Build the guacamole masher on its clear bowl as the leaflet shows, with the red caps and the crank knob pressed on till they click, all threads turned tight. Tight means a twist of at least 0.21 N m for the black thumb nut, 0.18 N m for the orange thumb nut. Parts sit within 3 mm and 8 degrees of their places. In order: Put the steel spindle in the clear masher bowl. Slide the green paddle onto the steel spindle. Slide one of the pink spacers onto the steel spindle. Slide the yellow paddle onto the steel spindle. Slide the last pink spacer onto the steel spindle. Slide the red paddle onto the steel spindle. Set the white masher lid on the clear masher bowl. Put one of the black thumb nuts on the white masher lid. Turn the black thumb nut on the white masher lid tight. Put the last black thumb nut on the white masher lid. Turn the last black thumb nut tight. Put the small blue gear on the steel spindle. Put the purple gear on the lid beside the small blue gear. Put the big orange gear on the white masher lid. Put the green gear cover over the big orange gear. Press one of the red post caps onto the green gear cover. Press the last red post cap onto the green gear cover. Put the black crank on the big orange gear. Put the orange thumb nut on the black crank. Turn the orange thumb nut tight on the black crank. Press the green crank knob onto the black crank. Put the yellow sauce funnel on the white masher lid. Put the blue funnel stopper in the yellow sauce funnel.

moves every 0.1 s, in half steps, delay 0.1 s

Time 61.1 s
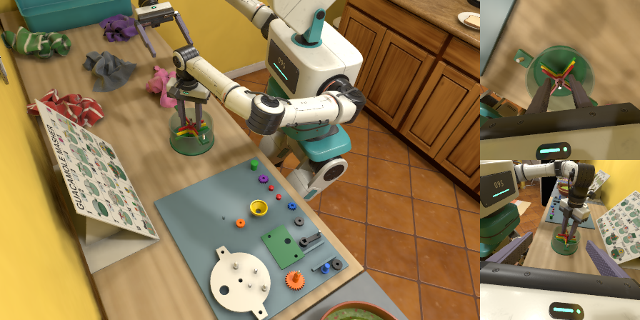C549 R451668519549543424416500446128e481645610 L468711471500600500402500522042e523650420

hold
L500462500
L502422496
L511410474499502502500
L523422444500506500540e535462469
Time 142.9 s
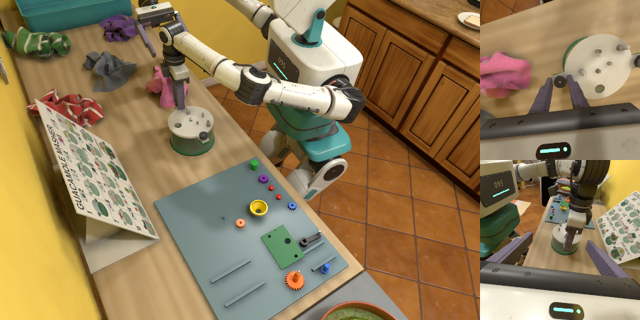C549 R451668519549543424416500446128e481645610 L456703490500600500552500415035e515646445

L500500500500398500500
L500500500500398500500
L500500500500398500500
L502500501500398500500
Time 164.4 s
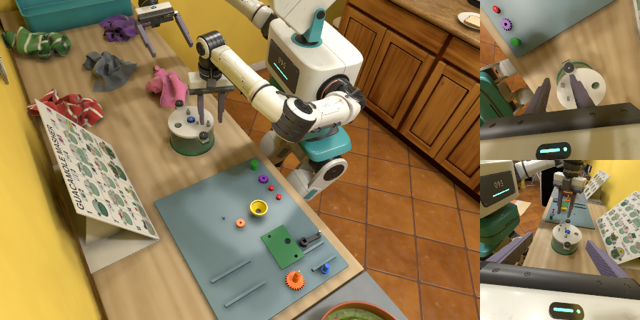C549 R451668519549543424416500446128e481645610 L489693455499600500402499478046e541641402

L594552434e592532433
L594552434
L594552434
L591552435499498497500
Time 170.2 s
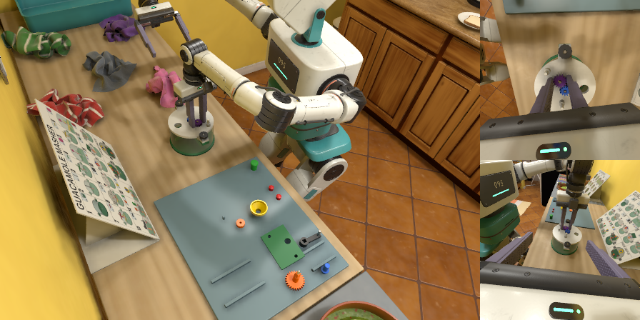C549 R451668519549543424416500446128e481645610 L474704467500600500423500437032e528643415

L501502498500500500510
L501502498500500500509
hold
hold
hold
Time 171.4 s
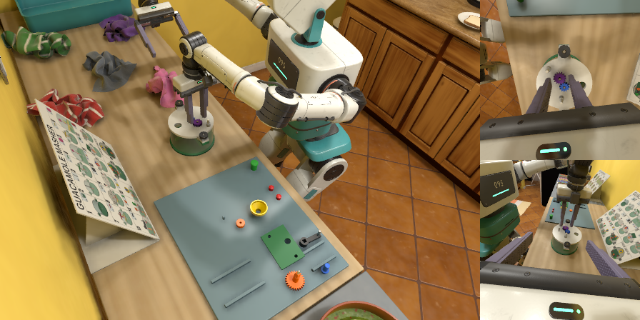C549 R451668519549543424416500446128e481645610 L474696467500600500423500437041e530638416

L538446432
L554484406500502500500
L561508397500504500500
L563516398499504497500
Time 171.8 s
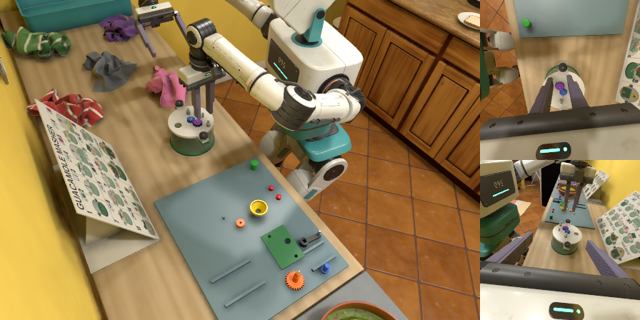C549 R451668519549542424416500446128e481645610 L482683453499600500422499438030e540635407

L560520398e579522436
L560520398499502497500
L561518397500504500500
L561518397
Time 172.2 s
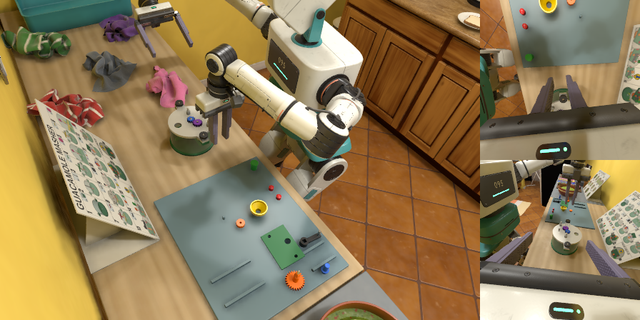C549 R451668519549542424416500446128e481645610 L496687430500600500420500440030e557640391

L560518398499502497500
L560520398499504497500
L560520398e581530479
L561518397498502499500e577526487
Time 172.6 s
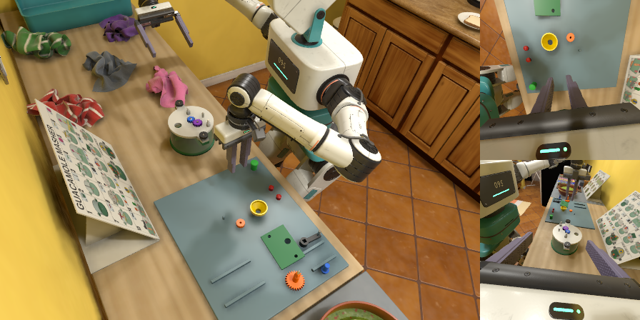C549 R451668519549542424416500446128e481645610 L509691407500600501419500442030e576649382

L561518397498502499500e573530491
L560518398498504499500e564530495
L560518398e559526500
L560520398498502499500
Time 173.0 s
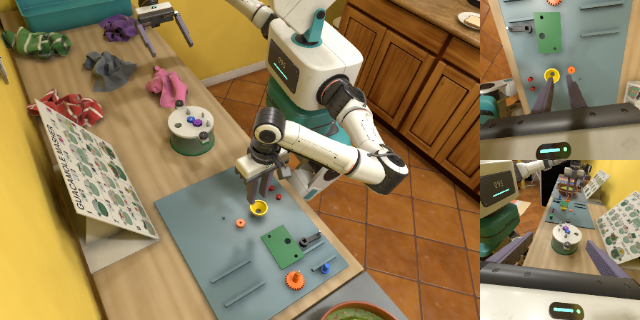C549 R451668519549543424416500446128e481645610 L523696384500600501417500444030e593656380

L561518397498502499500
L561518397498504499500
L560520398
L559522402498502499500
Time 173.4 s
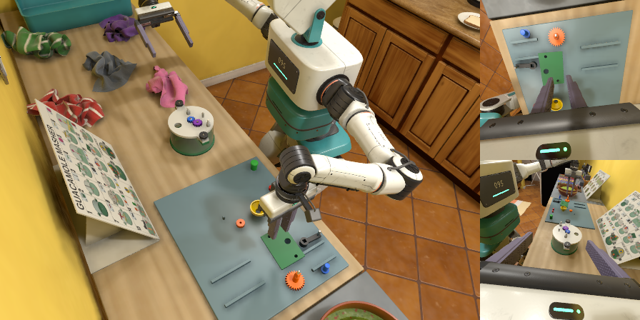C549 R451668519549543424416500446128e481645610 L536700361500600501416500445030e603661381

L547524419498502499500
L533524443498502499500
L514516469
hold
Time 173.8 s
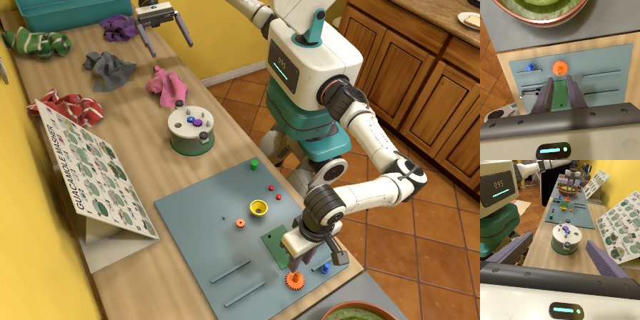C549 R451668519549543424416500446128e481645610 L547705344500600501415501447030e606663381

hold
hold
hold
hold
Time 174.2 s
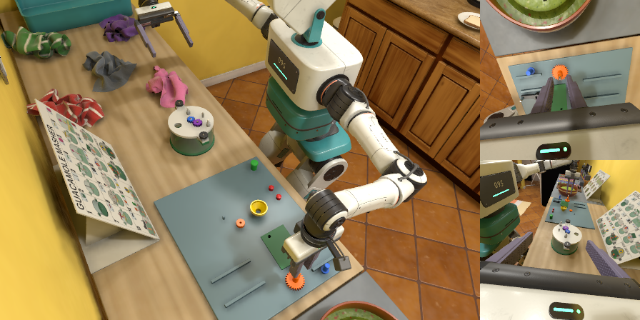C549 R451668519549543424416500446128e481645610 L547706342500600500415501447030e606663381

L500520500
L500540500
L500544500499500502500
L500536500
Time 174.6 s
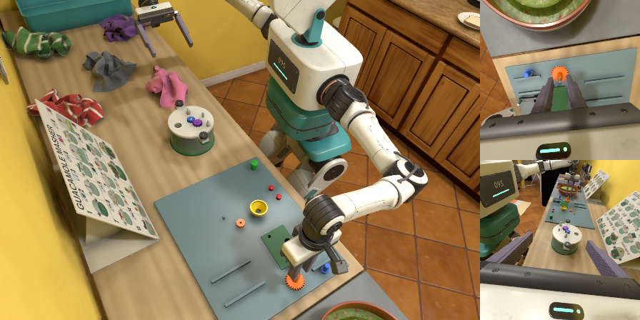C549 R451668519549543424416500446128e481645610 L547711342500600500415500447030e607664381

L500520500
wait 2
L500498500500500500470
hold
L500500500
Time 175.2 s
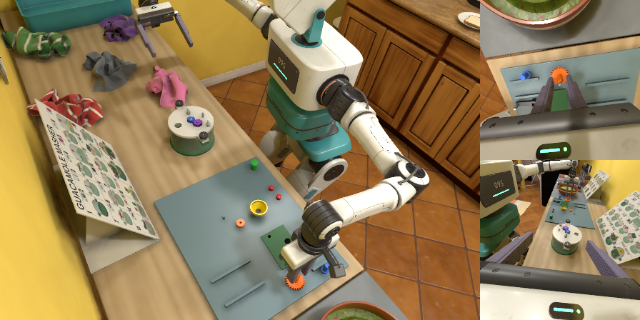C549 R451668519549543424416500446128e481645610 L547715342500600500415500447030e609665382

hold
hold
hold
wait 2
L499464502
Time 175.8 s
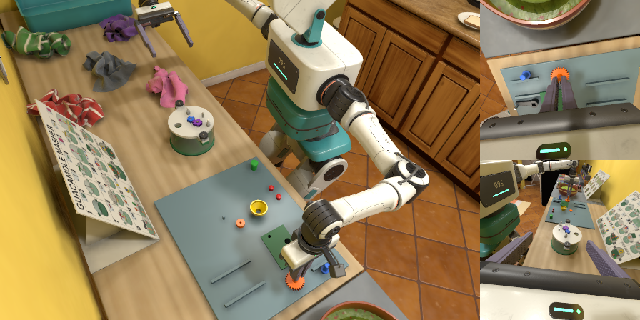C549 R451668519549543424416500446128e481645610 L547715342500600500415500447009e609665382

L494428511
L477422544
L460436576
L450456595e480478499
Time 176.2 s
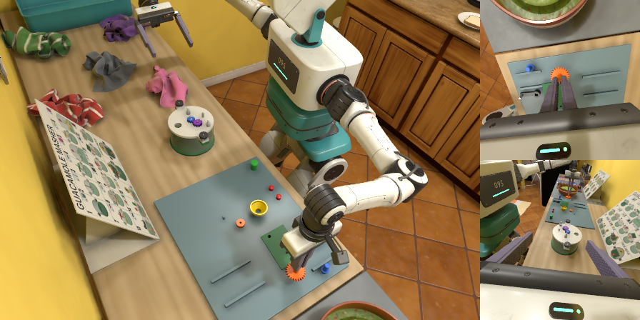C549 R451668519549543424416500446128e481645610 L545703347499600500415499447009e607663381

L445472604
L444480606
L443484608
L442486610
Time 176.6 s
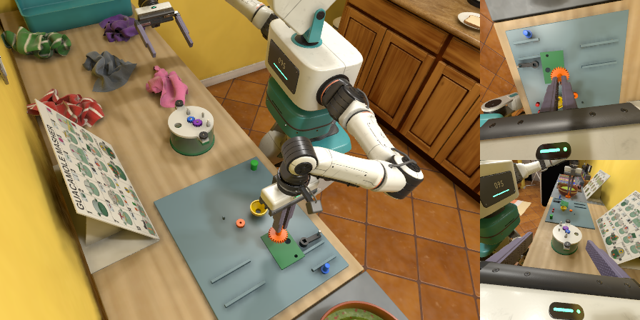C549 R451668519549543424416500446128e481645610 L534696368500600499415499447009e601659381

L442484610
L442484610
L442484610
L443486608e431462511
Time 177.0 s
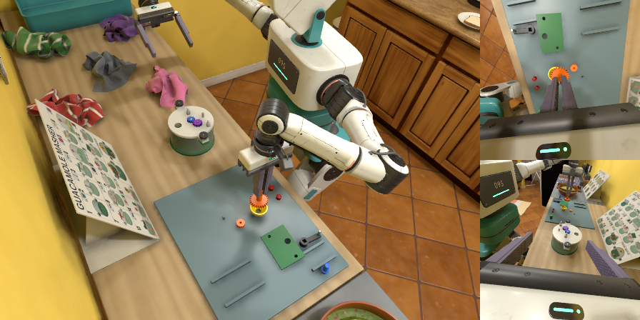C549 R451668519549543424416500446128e481645610 L521692392500600499415499447009e589654380

L443484608e425458517
L442484610e420462523
L443484608e415464532
L444484606e416464539
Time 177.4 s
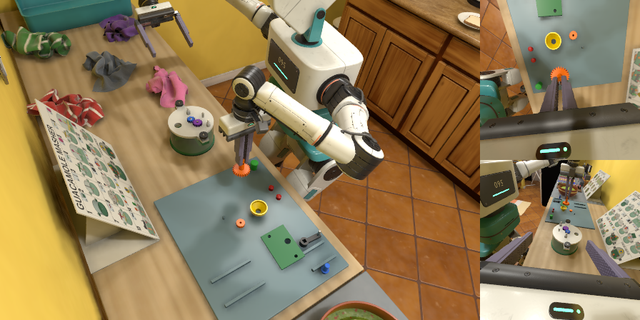C549 R451668519549543424416500446128e481645610 L509688416500600499415500447009e572645384

L443482608e414466547
L443482608502502501500e416468555
L443484608e419470563
L444484606e422472570
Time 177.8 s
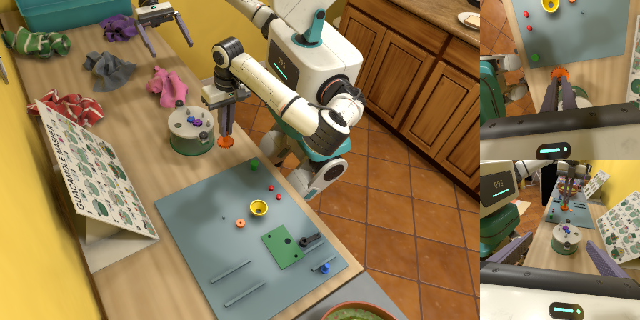C549 R451668519549543424416500446128e481645610 L497685440500600500415500447009e553637395

L444484606e428474577
L444490606
L447498601
L460520576
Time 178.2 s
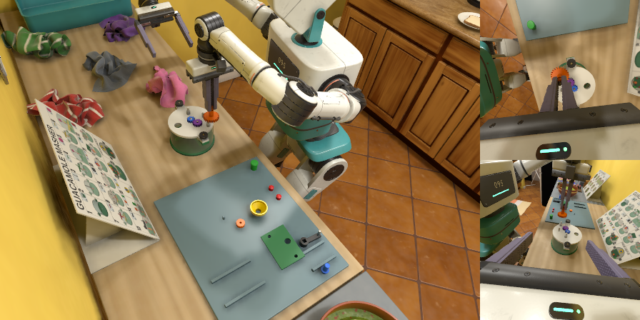C549 R451668519549543424416500446128e481645610 L485681464501600500415500447009e536632413

L473536547
L487528520
hold
hold
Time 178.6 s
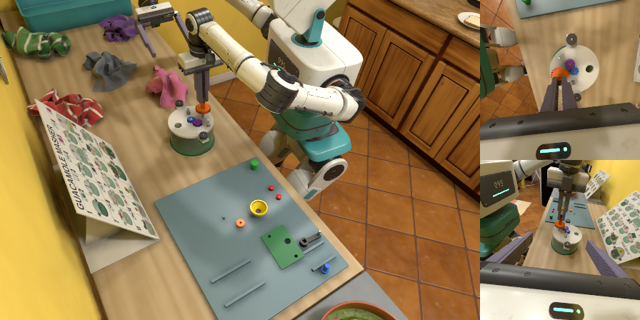C549 R451668519549543424416500446128e481645610 L478687476500600500415500447009e529633423

hold
L499510497
L498520499
L500522500
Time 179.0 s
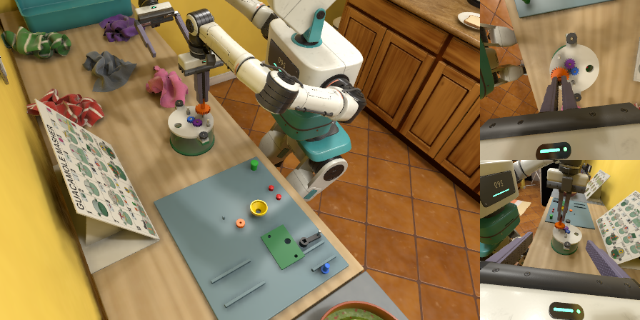C549 R451668519549543424416500446128e481645610 L478687476500600500415500447009e529634422

L500522500
L500526500
L500524500
L500514500
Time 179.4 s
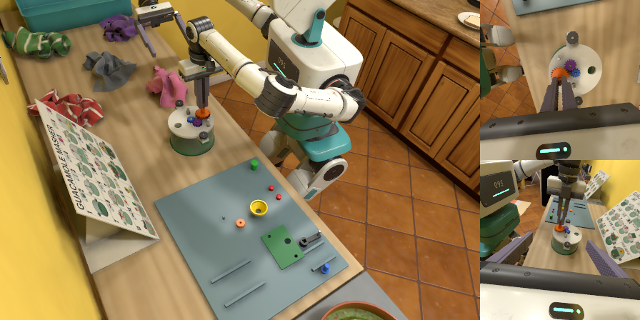C549 R451668519549543424416500446128e481645610 L478693476500600500415500447009e528636421

hold
hold
L500502500500500500517
hold
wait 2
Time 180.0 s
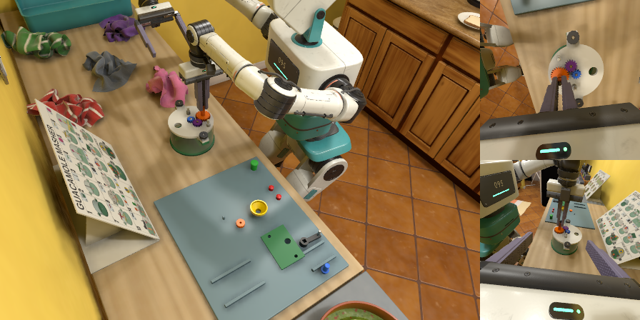C549 R451668519549543424416500446128e481645610 L478694476500600500415500447009e528637421

hold
hold
hold
hold
L500460500
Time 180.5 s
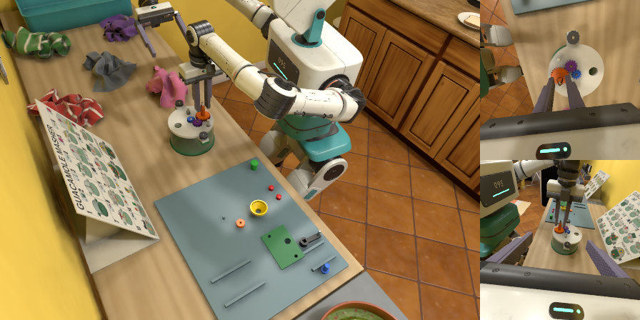C549 R451668519549543424416500446128e481645610 L478695476500600500415500447026e528637420

L501420498
L504396493
L510398481e527442517
L531440446e550454474
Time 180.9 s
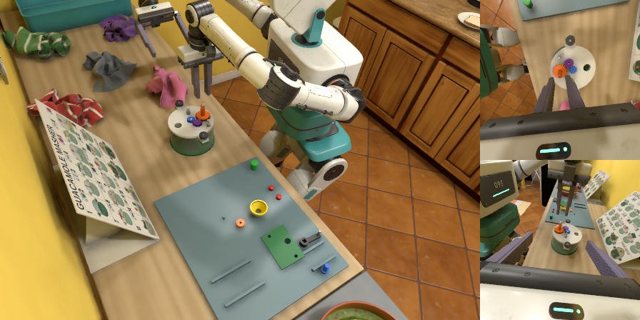C549 R451668519549543424416500446128e481645610 L479677475500600500415500447026e530631423

L550490413500500500540e562488426
L559524398500502500540
L559540398500502500540
L560546400499502497540
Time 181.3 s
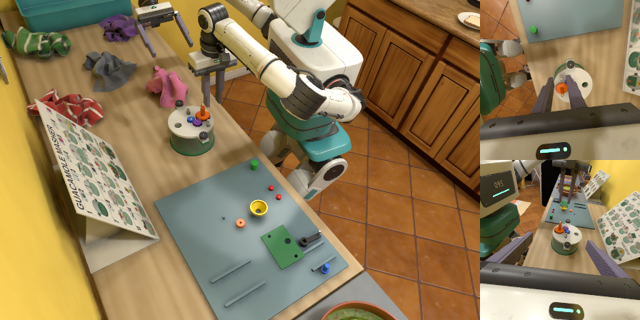C549 R451668519549543424416500446128e481645610 L489676456499600500414499448040e542627410

L558546399499500497539
L558546399e580540434
L558546399498502499500e585542441
L557544401e586546448
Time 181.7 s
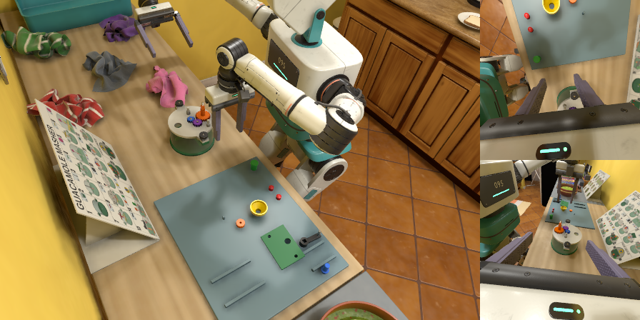C549 R451668519549543424416500446128e481645610 L502686434499600500414500448072e559636393

L557544401e586548457
L560546400e588548467
L559546402501502498500
L557544401
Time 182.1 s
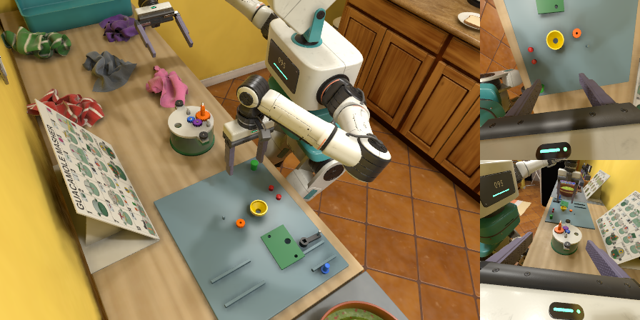C549 R451668519549543424416500446128e481645610 L515696412499600500414500449090e579647383

L557544401498502499500
L557544401
L557546401
L558546399
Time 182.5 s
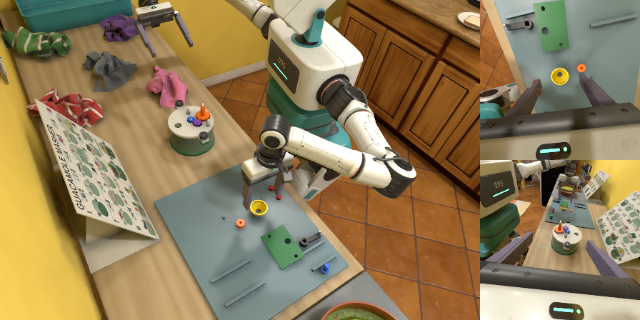C549 R451668519549543424416500446128e481645610 L527706390500600501413500451090e597658380

L555546405498502499500
L545544424
L532540444
L515524472
